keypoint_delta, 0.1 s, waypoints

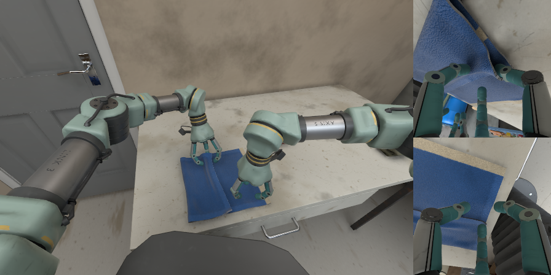R 126 481 289, 0 100 0, -3 0 -100, 46, tips 0 -31 146, 27 16 147, -27 15 147. L 5 520 449, 21 93 -32, -2 33 94, 46, tips 0 31 147, 27 -16 147, -27 -16 146. Base. Head 6 42. Camera 1330, 0 67 74, 100 0 0

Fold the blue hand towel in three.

R500500500500500496500500505t500500500i500500500m500500500 L513500502499500502499501501t500500500i501500500m499500500 B500500500
